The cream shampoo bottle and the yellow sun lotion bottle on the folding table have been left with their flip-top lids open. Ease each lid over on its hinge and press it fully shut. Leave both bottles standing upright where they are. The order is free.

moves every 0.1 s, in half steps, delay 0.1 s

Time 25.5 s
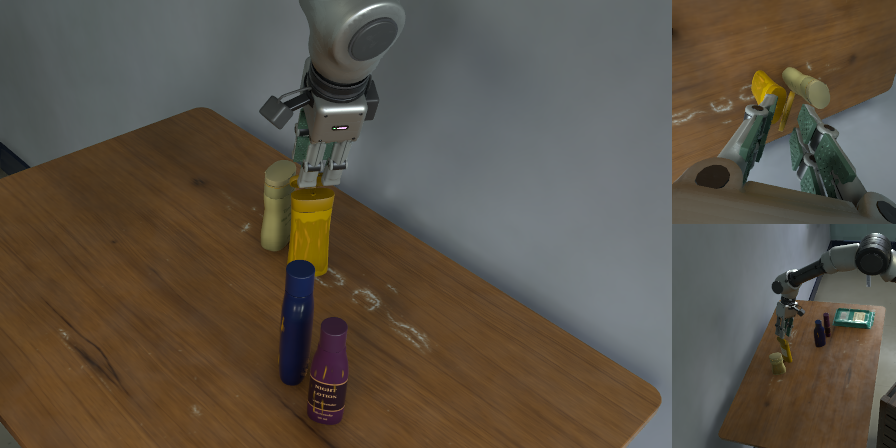C537 R505633461490593536476463590027

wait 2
R499498499
R499498501493500499473
R497498506479500496500
R496498510469500492500
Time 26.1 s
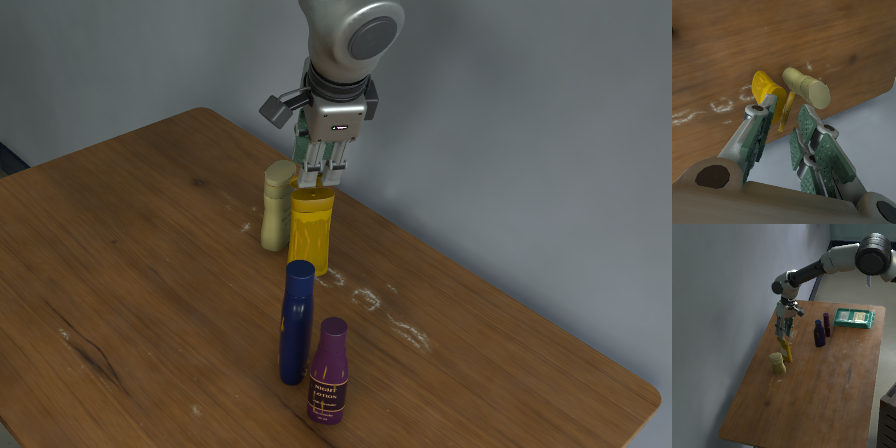C537 R505633462491593534476464590027

R496500513467500490500
R494502511467500490500
R494504511466500492500
R497508506473500493500
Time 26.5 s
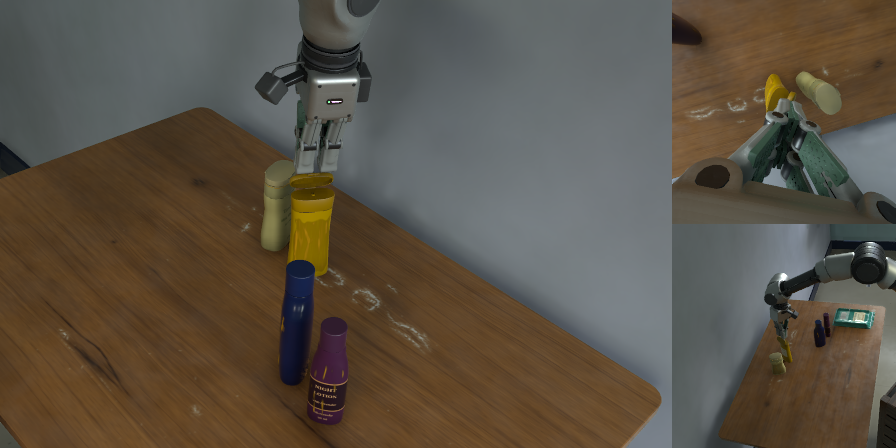C537 R505633464497600509474491596000

R500514494487500496500
R503516483
R503516480
R501516484
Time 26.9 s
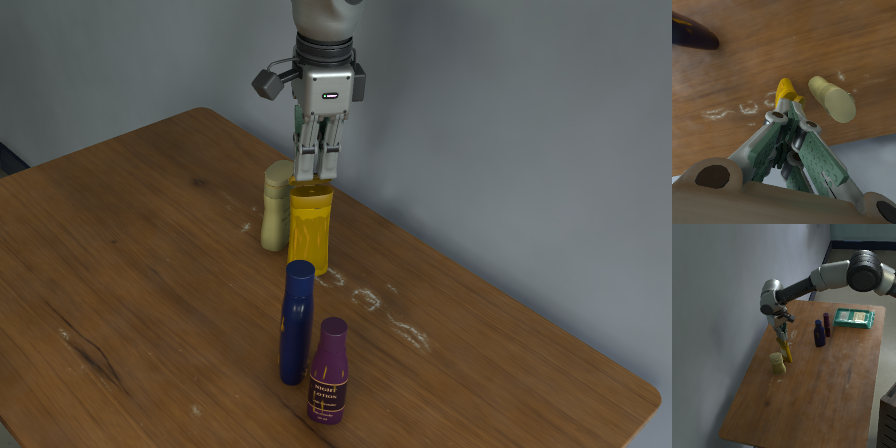C537 R505637463500600500474500597000

R500518492
R499522496
R499522499
R497520497
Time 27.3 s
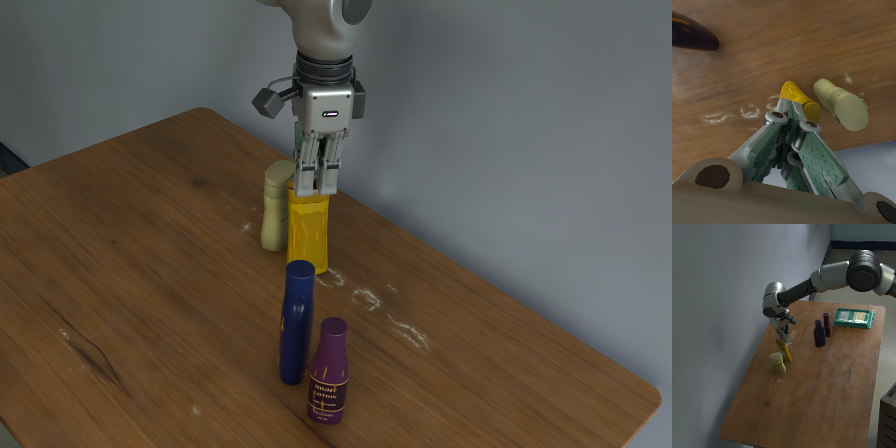C537 R505641462500600500474500597000

R499506499
hold
R499496499
hold
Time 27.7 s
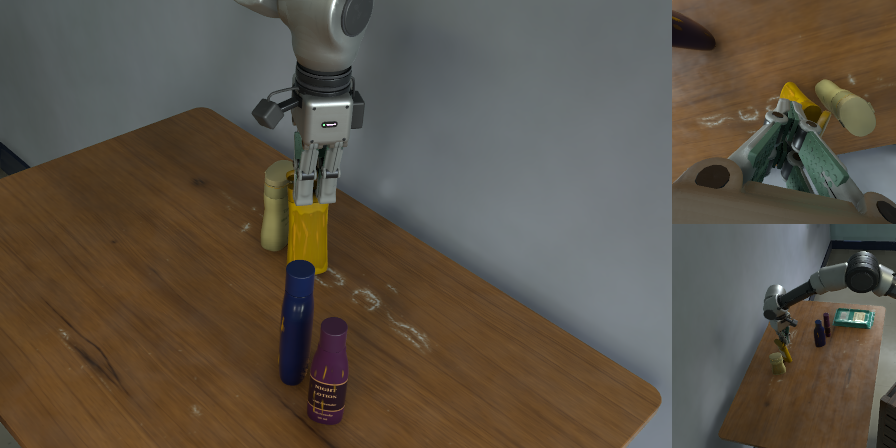C537 R505644462500600500474500597000

hold
R500496494
R500498492
R501498490
R501498490
R501498490
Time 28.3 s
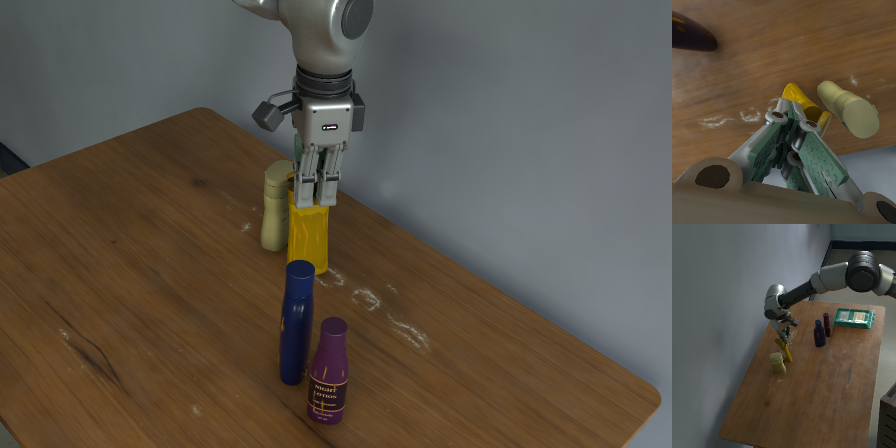C537 R506644461500600500474500597000

R500498489
R501498487
R501498487
R500498489
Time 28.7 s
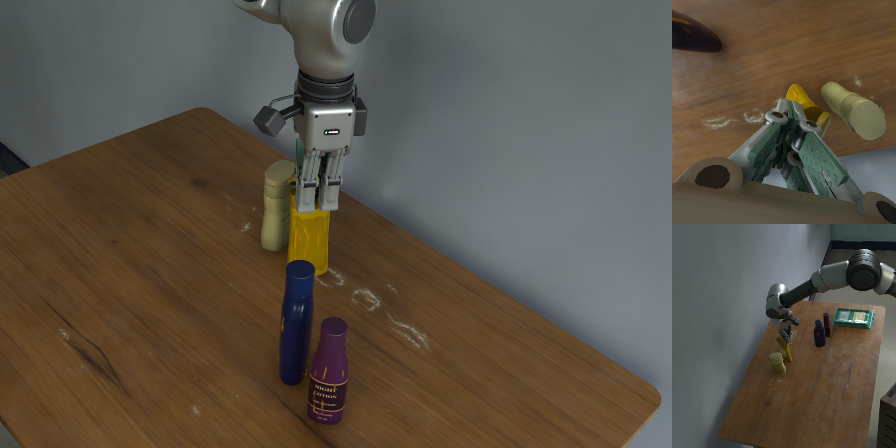C537 R506644458500600500474500597000

R500496489
R501494487
R503484489
R500470492
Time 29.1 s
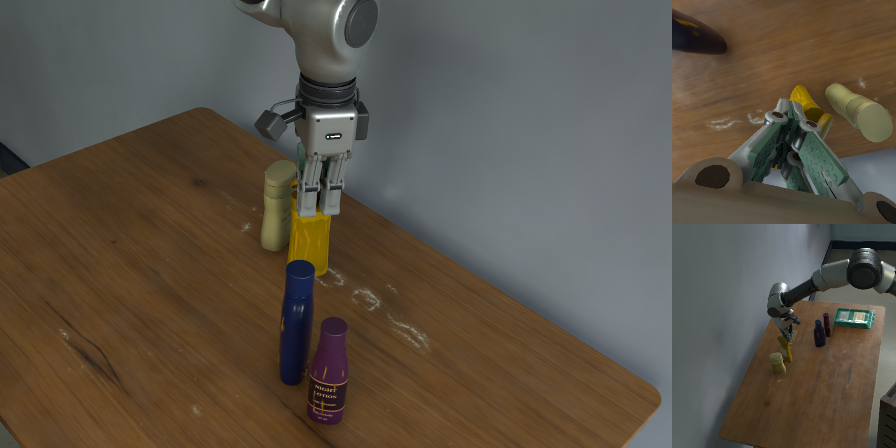C537 R507644456500600500474500597000

R499458499
R497452506
R496458516
R492470526
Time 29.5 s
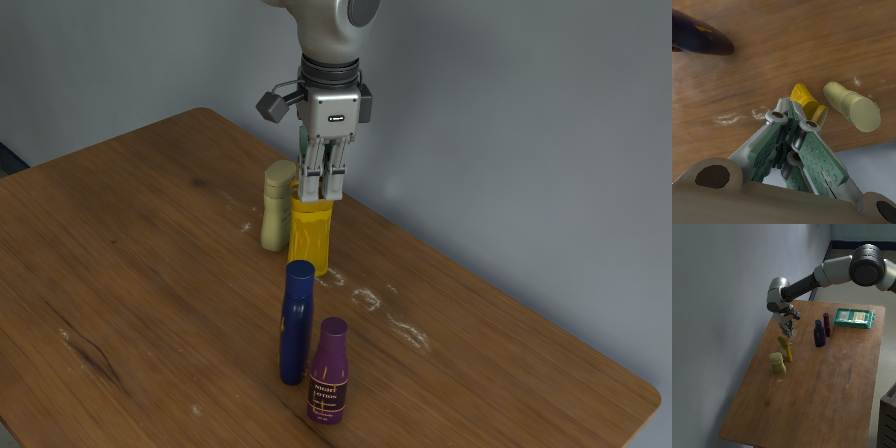C537 R507636456500600500474500597000

R490484533
R490494533
R492500523
hold
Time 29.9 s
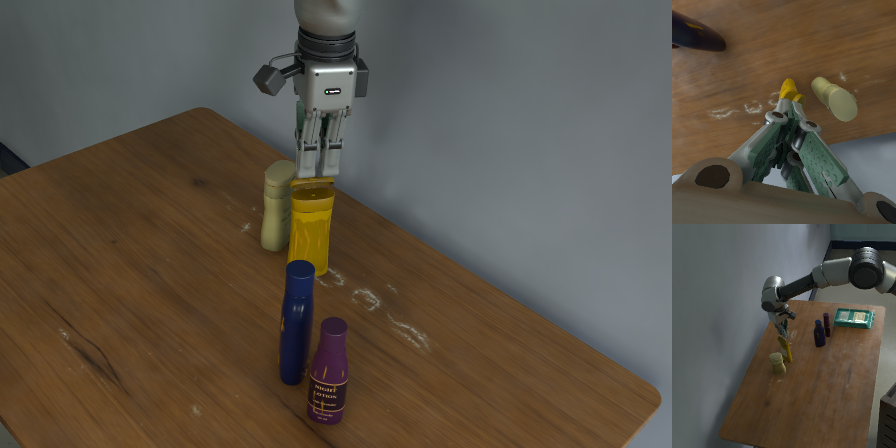C537 R505633463500600500474500597000

hold
hold
R499506499
R497512500500502500500
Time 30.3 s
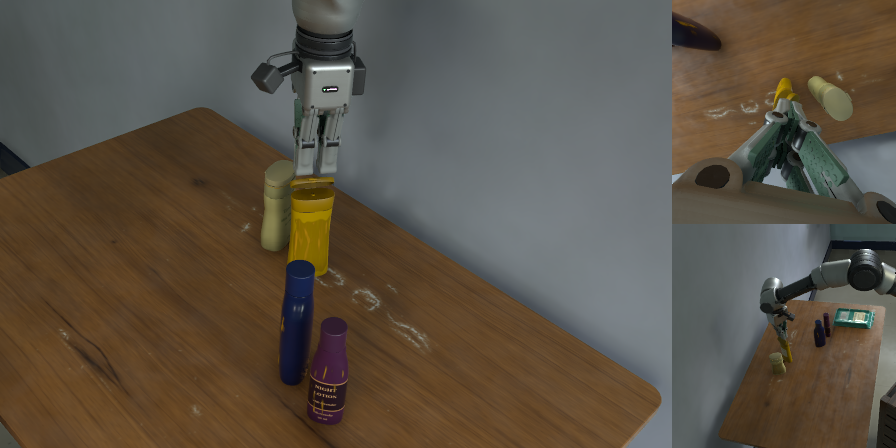C537 R505634464500600500474500597000

R499512496
R500508492
R501506490
R501506490
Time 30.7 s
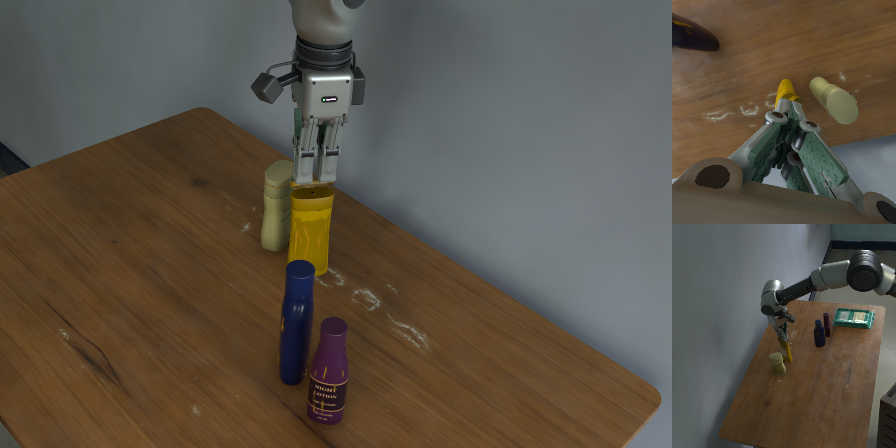C537 R505637463500600500475500597000

R500506492
R500508492
R500510494
R499512496
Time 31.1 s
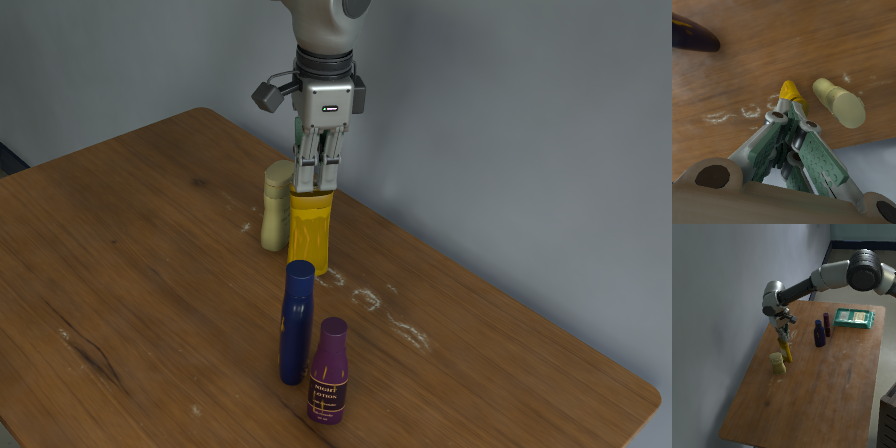C537 R505639462500600500475500597000

R499518499
R497528500
R497526500
hold
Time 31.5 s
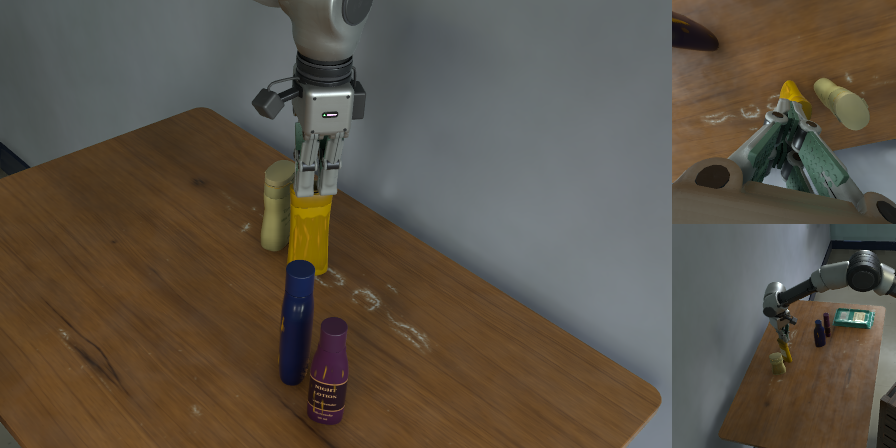C537 R505640462500600501475499597000

hold
R496500499
R496472499499500499540
R493434496499500499540
R489404489500500500540
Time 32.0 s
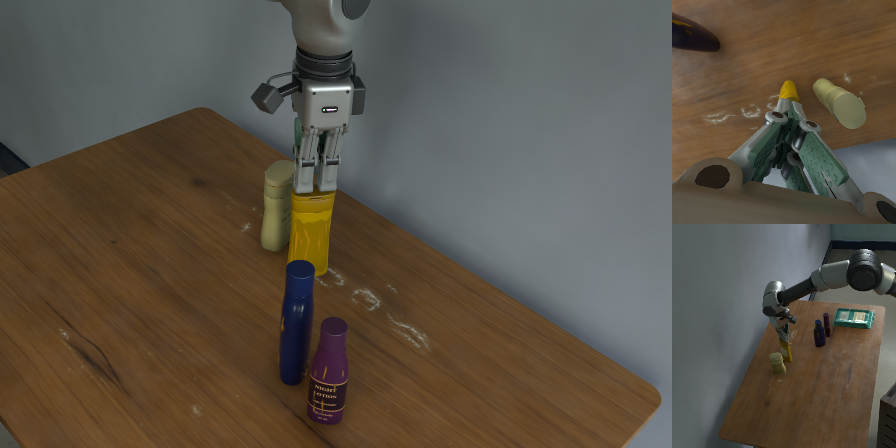C537 R505635462500600500475500597000

R477396480500500500540
R467402473500500500540
R466424472500500500540
R470448473500500500540
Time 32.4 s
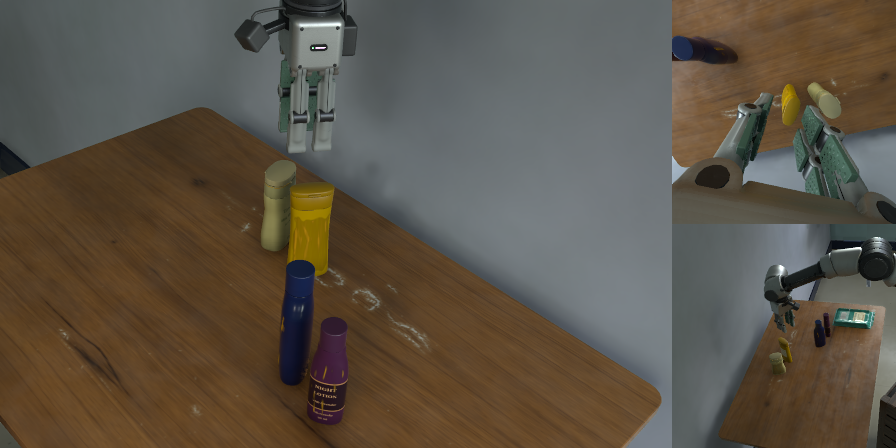C537 R499615457500600500475500597052

R480474483499500501540
R490488493499500501540
R499496499500500500524
R499496499500500500500
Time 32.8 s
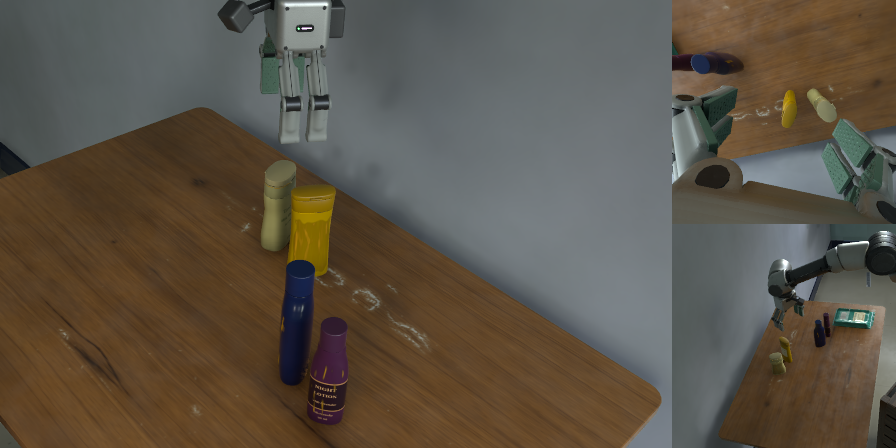C537 R497612455500600500475500597111

hold
hold
hold
hold
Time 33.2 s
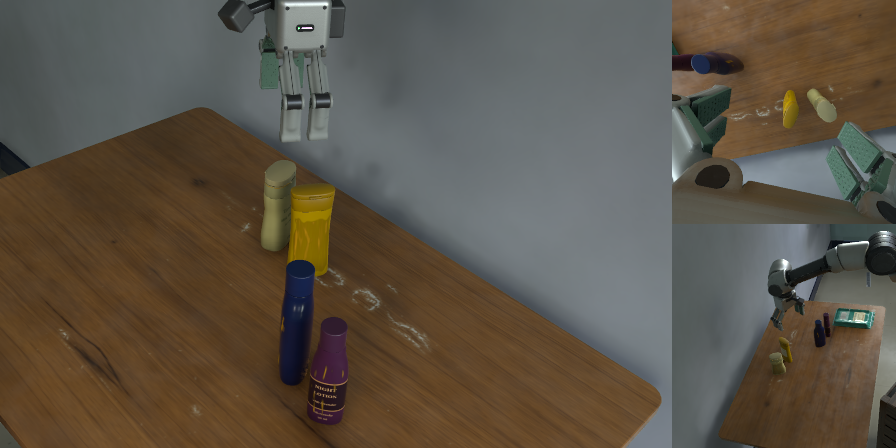C537 R497612454500600500475500597112

hold
hold
hold
hold
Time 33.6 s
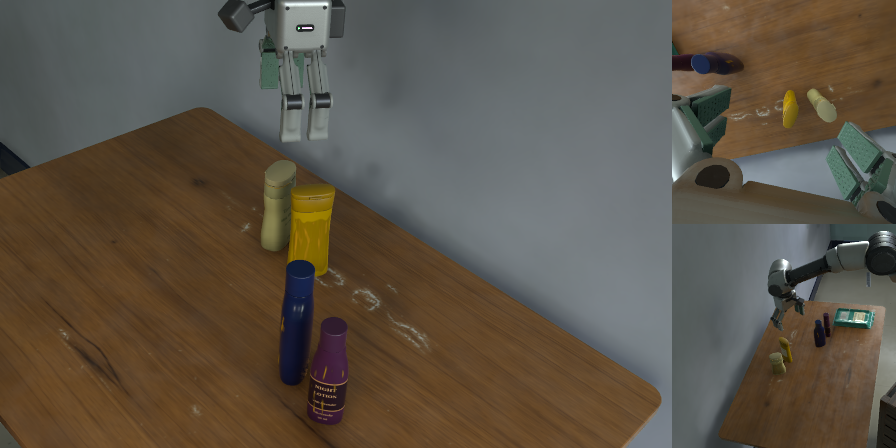C537 R497612455500600500475500597112

hold
hold
hold
hold
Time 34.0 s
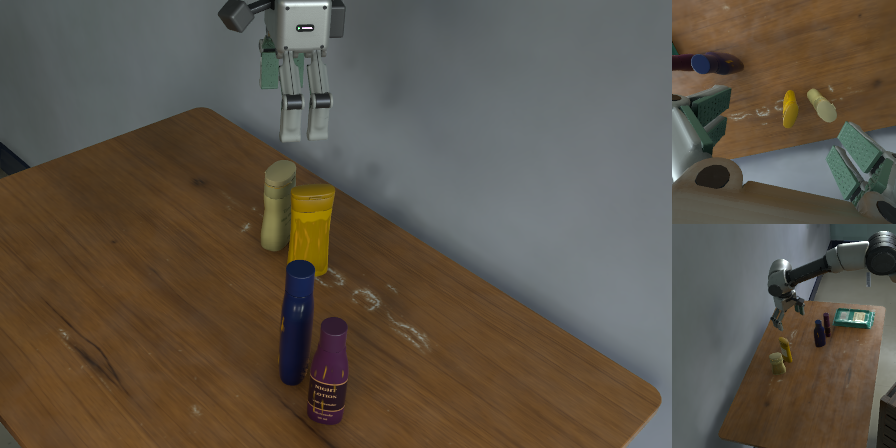C537 R497612455500600500475500597112

hold
hold
hold
hold
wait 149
done
